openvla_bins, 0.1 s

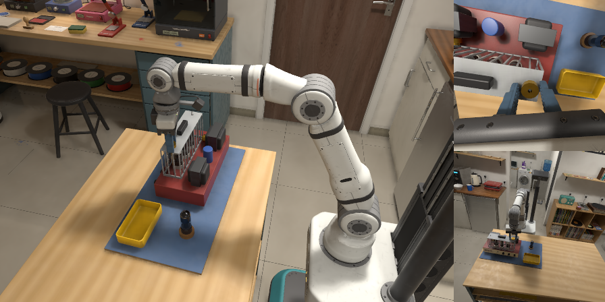R -162 -21 1020, -2 76 65, -1 65 -76, 34. Base. Camera 1698, 2 -76 -65

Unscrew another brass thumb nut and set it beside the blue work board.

128 128 128 128 128 128 32 128 128 128
